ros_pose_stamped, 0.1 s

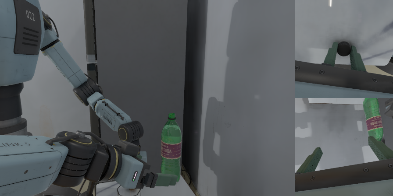R 413 -165 664, 74 50 -45, -56 83 -1, 110. L 371 77 458, 0 1 -100, -100 7 0, 29. Camera 350 -578 917, 12 97 -19, 99 -12 0
right_pose: {position: {x: 0.4127, y: -0.1646, z: 0.6639}, orientation: {x: -0.253, y: 0.813, z: 0.153, w: 0.502}}
right_gripper: {position: 0.1100}
left_pose: {position: {x: 0.3705, y: 0.0769, z: 0.4578}, orientation: {x: -0.683, y: 0.731, z: 0.002, w: 0.002}}
left_gripper: {position: 0.0295}

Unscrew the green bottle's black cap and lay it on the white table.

right_pose: {position: {x: 0.4131, y: -0.1643, z: 0.6638}, orientation: {x: -0.253, y: 0.813, z: 0.152, w: 0.503}}
left_pose: {position: {x: 0.3705, y: 0.0772, z: 0.4499}, orientation: {x: -0.683, y: 0.731, z: 0.002, w: 0.003}}
left_gripper: {position: 0.0000}
